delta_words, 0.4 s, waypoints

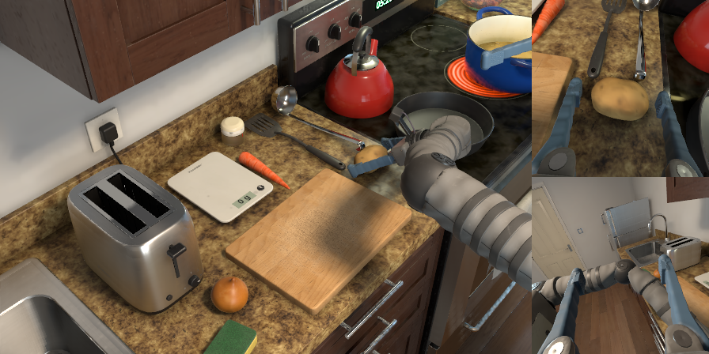R 403 543 885, -82 7 -57, -56 10 82, 124. L 219 953 1180, -58 62 54, 68 0 73, 124. Camera 981, -3 65 76, 100 4 0

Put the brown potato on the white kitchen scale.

L right 0 close 40
